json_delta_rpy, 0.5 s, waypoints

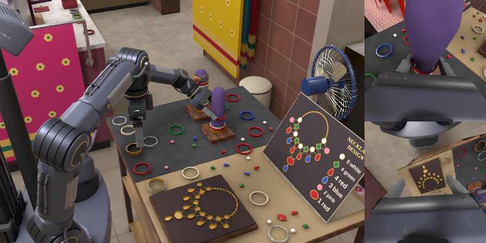R 309 11 402, 0 0 -100, 0 100 0, 110. L 640 493 114, 69 -42 -59, -53 -85 0, 68. Base. Camera 340 -945 1093, 8 82 -57, 99 -12 -2

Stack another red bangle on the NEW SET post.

{"right": {"position": {"x": 0.0, "y": -0.7, "z": -0.1}}, "left": {"position": {"x": 0.0, "y": -0.3, "z": -41.1}, "rotation": {"roll": -0.1, "pitch": -0.2, "yaw": -0.3}, "grip": 0.79}, "base": {"forward": 0.0, "left": -0.1, "turn_left": 0.0}}
